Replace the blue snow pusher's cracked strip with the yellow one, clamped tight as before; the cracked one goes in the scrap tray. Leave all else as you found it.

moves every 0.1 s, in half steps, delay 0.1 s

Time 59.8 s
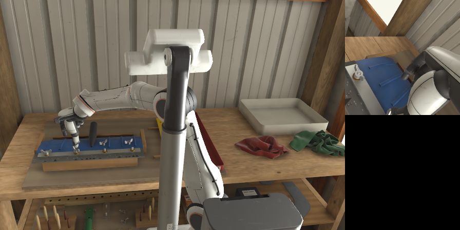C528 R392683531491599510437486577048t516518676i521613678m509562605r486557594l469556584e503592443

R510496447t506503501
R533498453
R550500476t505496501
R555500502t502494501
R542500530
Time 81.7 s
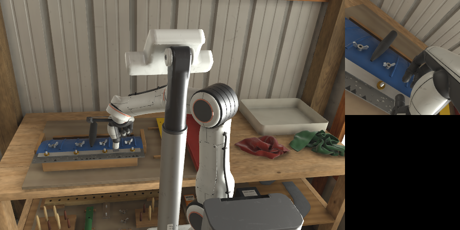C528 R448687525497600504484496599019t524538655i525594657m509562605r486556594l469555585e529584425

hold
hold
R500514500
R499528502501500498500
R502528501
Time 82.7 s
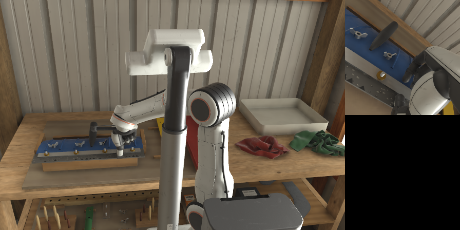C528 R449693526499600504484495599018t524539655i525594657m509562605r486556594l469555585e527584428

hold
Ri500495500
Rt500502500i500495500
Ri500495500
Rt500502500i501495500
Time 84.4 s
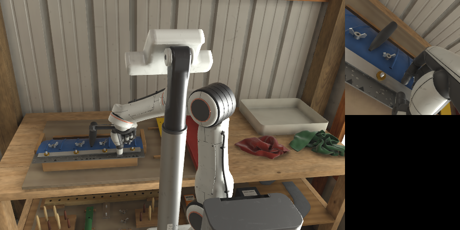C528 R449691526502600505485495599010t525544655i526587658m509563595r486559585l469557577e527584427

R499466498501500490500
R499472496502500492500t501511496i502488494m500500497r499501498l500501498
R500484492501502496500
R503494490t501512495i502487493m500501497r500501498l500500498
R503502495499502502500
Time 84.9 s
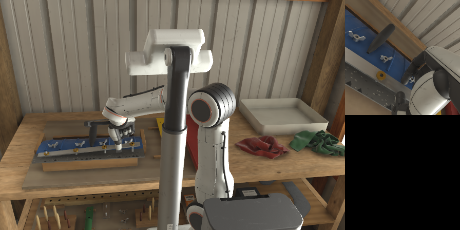C528 R449686525508600506486496599009t525545655i526587658m509563592r485560582l469559575e526584427

R503506497t501506498i501492497m500500499
R505504497499500502500t501500500i501500500m500499502r500500501l500500501
Rt500499500i500501500m500499502
R503500497t500497500i500502500
Rt500496500i500502500
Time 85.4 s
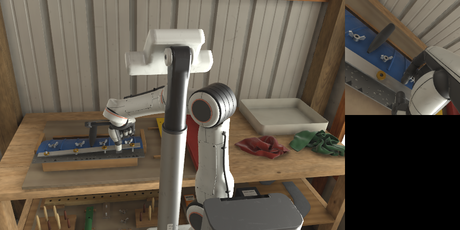C528 R449687524507600505486496599010t525544655i526588658m509563592r486560582l468559575e527584427

Rt500496500i500503500
Rt500495500i499507499m500499505r500498504l501500502
Rt500498500i499505499m500499508r500497505
Rm500500509r500499504l502497505
Ri499500499m500500507r500500503l500499504
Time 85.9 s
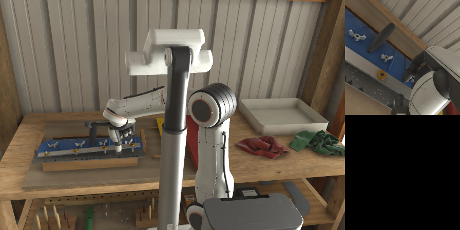C528 R449687524507600505486496599018t525539655i525595657m509562600r486558587l469558578e527584427

R502498499m500500505r500500503l500500504
Rr500500503l500500502
Ri500499500r500500503l500500502
Rt499500499r500500503l500500502
Rr500500503l501500502
R502490501r500499502
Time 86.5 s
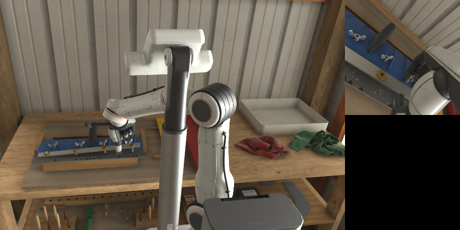C528 R449687524507600505486496599018t525539655i524594657m509561605r486558592l469557582e527584427

R502478501l501499501
R502460499
R502444499l500499501
R502448499
R502474499
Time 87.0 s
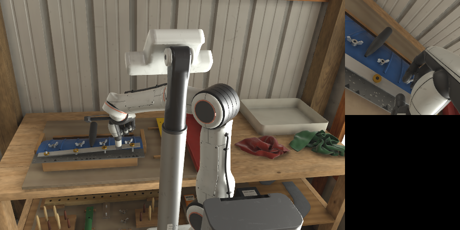C528 R449679524507600506486495599017t524539654i524594657m509561605r486557594l470556584e529583425

R502494501
hold
hold
Rt500499502i500502503m500500502
Rt501491511i498513513m499501516
Rt500472522i500531521m498513545
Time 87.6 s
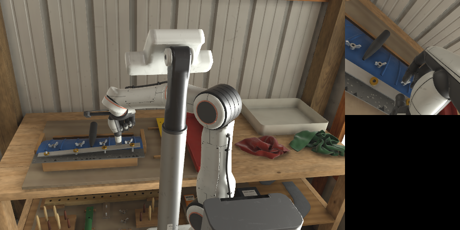C528 R449676524507600505486496599019t524538656i524596659m509561606r486557594l469556585e530583424

Rt500460520i504545516m498553565
Rt498459509i510537506m498580553
Rt498474499i505518499m502571524
Rt498487497i506506498m502538503
Rt499494498i503503499m502513499
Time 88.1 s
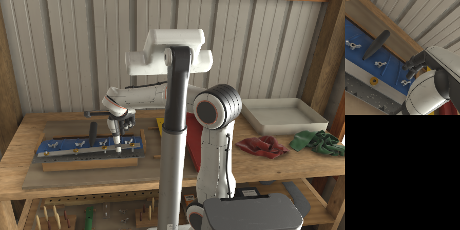C528 R449676524507600505486496599135t522488676i530646678m508642679r486557594l469556585e530583424

hold
R496498499t500509501i501493501m500496500
R476498496t500515502i500486502m500489500
R456500492t500517501i500485501m500488500
R446500492498498499500t499513500i500488500m500488500
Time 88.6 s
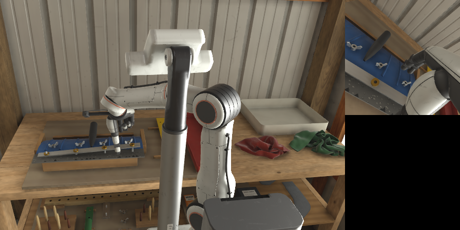C528 R446676524507600505486496599127t522493676i533640678m508643678r486557594l469556585e528584425

R446498492t499512500i500490500m500488500
R446498492t500513500i500489500m500488500
R447498490t500514500i500489500m500488500
R446498492499498502500t500511500i500489500m501488500
R448498492t500510500i500489500m501488500
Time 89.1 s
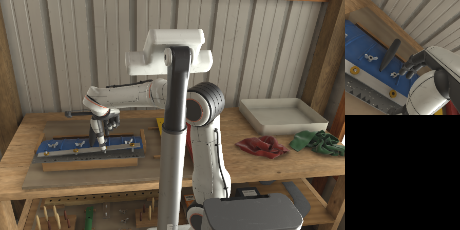C528 R431676522507600504485497599086t521515677i533621678m508624678r486557594l469556585e519585430

R448498492t500509500i500488500m500488500
R453498491t500508500i500488500m500488500
R472498495499498502500t500508500i500488500m500488500
Rt500509500i500494500m500488500
Rt500508500i500494500m500495500
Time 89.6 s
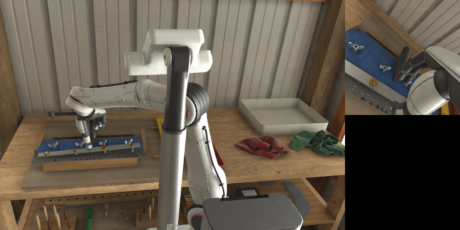C528 R418676520507600504484497599053t521529677i533602678m509604678r486557594l469556585e511588434

Rt500503500i500496500m500496500
Rt500499500i500499500m500499500
Rt500504499i500497499m500495499r500500499l501500499
R501506498t500502500i500499500m500499500r500501500l501500500
R499532496500502500500t501506499i500496499m500497499r500500499l501500499
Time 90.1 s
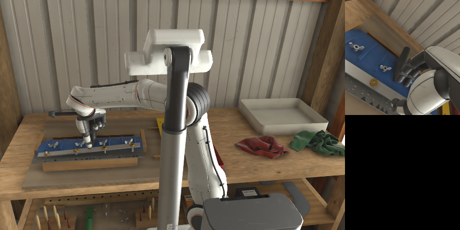C528 R418676520506600504484497599040t521535676i533597678m509596678r486557594l470556584e511587434

R497556495500504500500t501511498i500494499m500495499r500500496l500500496
R499552498t500499500i500501500m500501500r500500501l500500501
R502532499m500503501r500500502l500500502
R504514499499500502500
hold
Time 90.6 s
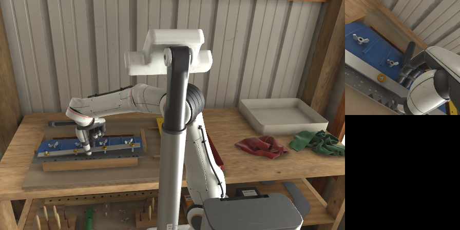C528 R418687519507600504486497599033t522540676i533595678m509595677r486557593l470555584e508589436

hold
Rt500503500i500497500m500497500
Rt500504500i500496500m500495500
Rt500504500i500496500m500495500
Rt500503500i500496500m500495500
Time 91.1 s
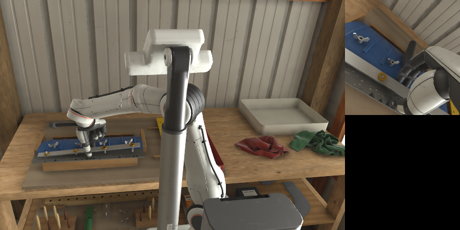C528 R418687519506600503486498599031t521541676i533593678m509593678r486557594l470556585e508589436

Rt500503500i501500500m500500499
Rt500503500i500501500m500501499
Rt500503501
Rt500503500
Rt500504500
Rt500501500i500499500
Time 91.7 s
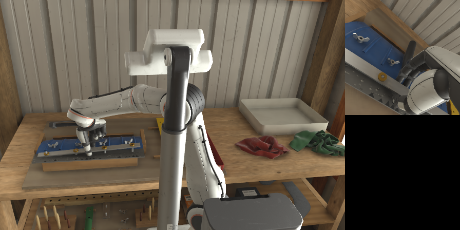C528 R418687519506600503486498599026t522546677i534593678m509593678r486557594l470556585e508589436

Rt500509498i500495499m500496499r500500498l500500498
Rt501518494i499490497m499491497r500500496l501500496
Rt502523492i498488497m499489496r500500496
Rr500500496l501501496
Rt502522493m500489496r500500496l501501496
Rr500500496
Rr500501496l500501497
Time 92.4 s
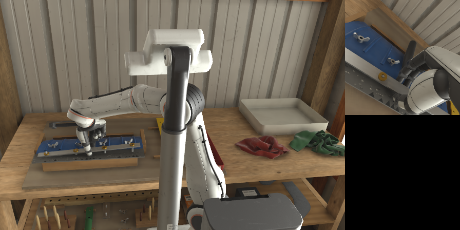C528 R418687519506600503486498599022t521548676i533591678m509592677r486557587l470557578e508589436

Rr500501496l500501497
hold
Rr499501496l500501497
R502494499
hold
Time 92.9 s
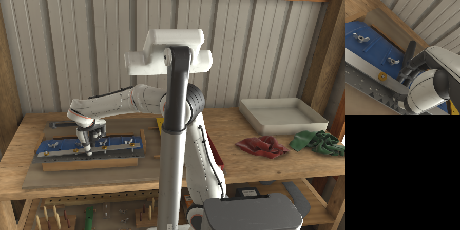C528 R418687519506600503486498599022t521548676i533591678m509591677r486558582l470558574e508589436

Rr500502499l500501499
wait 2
Rr499502499
R502492501499500502500
R502488501499500504500
R504484499498500506500
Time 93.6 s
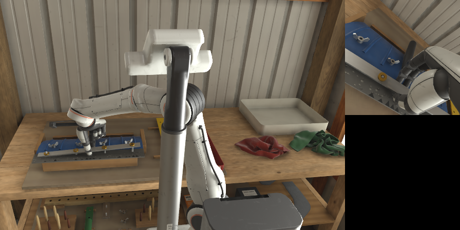C528 R418687519505600503486498599023t521548676i533591678m509591677r485561580l469560572e508589436

R505484497500500508500
R504482499500500508500
R502474501498498506500
R502468501
R502474501
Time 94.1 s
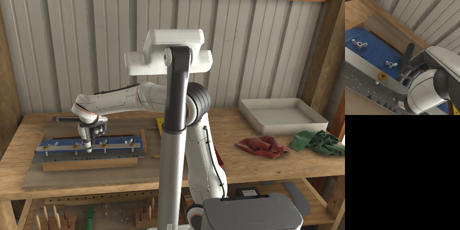C528 R418682519500600502485498599023t521548676i533591678m509592678r485561580l469560572e512587434

R502486499
hold
hold
hold
R506494502502502501500
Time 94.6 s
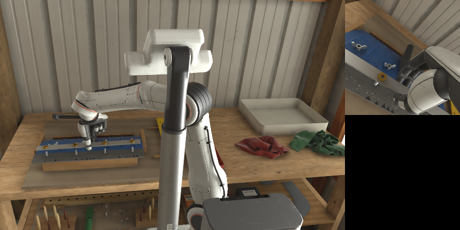C528 R418681519500600502485498599022t521548676i533591678m509591677r485561580l469560572e512587434

R524496517502514501500
R546496531499528502500
R554496539499536502500
R554496539500536500500
R553498541501536498500
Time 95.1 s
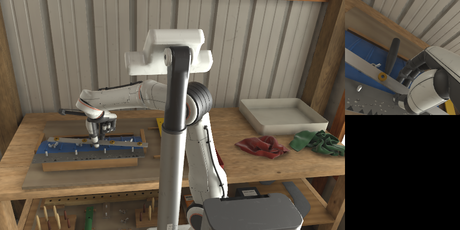C528 R428681528499600502509498600022t521548676i533591678m509591678r485561580l469560572e512587436

R554500539501536498500
R554498539501536498500
R556498540501536498500
R556498540502534499500
R556498540502536501500
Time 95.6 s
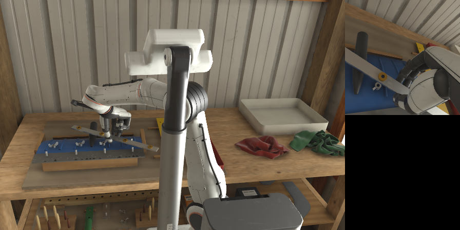C528 R441682538499600502539499592022t521548676i533591678m509591678r485561580l469560572e510589440

R554498539500536500500
R554498539501536498500
R554498539501536498500
R554498539501536498500
R556498540501536498500
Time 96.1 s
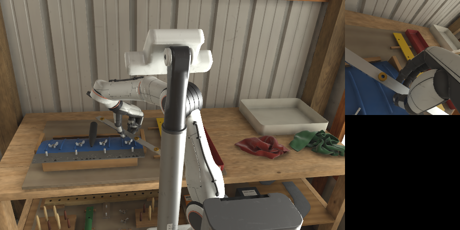C528 R457682550499600502570499571022t521548676i533591678m509591678r485561580l469560572e507593449

R554498539500534500500
R556498540500534500500
R556498540501536498500
R554498539501536498500
R552500539500534500500
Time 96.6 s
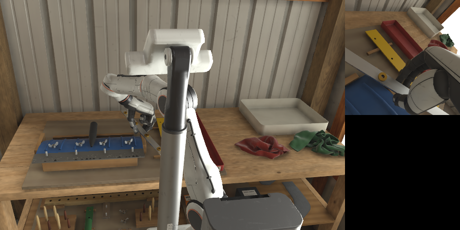C528 R470683560500600502588499547022t521548676i533591678m509591678r485561580l469560572e505597457

R552508537500532500500
R553520535501530498500
R551546532501528498500
R550560530500524500500
R533542517500514500500
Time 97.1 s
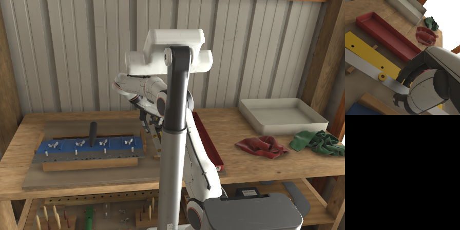C528 R484691570500600501598499520022t521548676i533591678m509591678r485561580l469560572e504605470

hold
R501492498
hold
R502498499
R500510500501498498500
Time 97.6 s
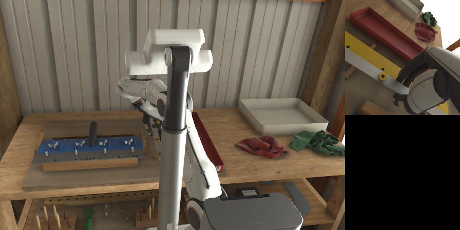C528 R486695572500600501599499516022t522548676i533591678m509591678r485561580l469560572e504608473

R499524504499498498500
R499532504497498497500
R501530504496498499500
R502522501
R502516499t502516495i499491497m499492497
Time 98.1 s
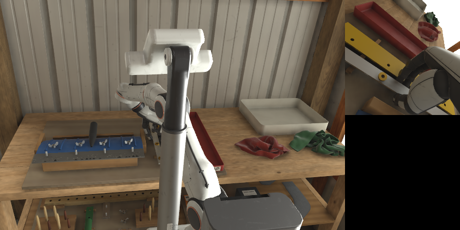C528 R486704573502600499598498517022t522547676i533591678m509591677r485561580l469560572e502612476

R502508499t501506498i500497499m500497499
Rt499500500i500501500m500501501
Rt499500500i500502501m500503501
Rt499500500i500503501m500504501
Rt500500499i500503500m500505501
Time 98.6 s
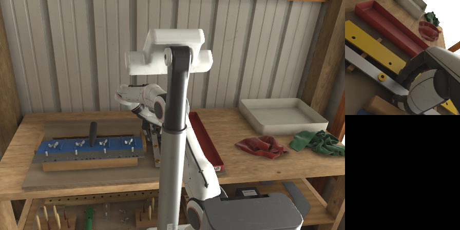C528 R486704573503600499598497517026t522544677i533593679m509590677r485561580l469560572e502612477

Rt500499499m501506501
Ri500500499m501506501
R503502497i500499500m501506501
Rt500498500m500505501
Rr501500500l499500500
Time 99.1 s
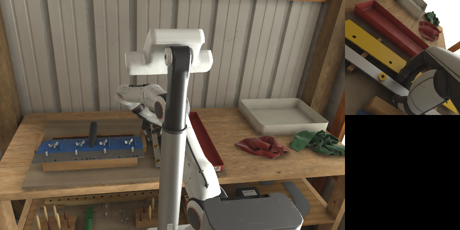C528 R486704573502600499598498517029t522544676i533594678m510595677r485561580l469560572e502612477

Rm500504501
hold
hold
R501498496t500497501r499500500l501500500
R501472496m500502502
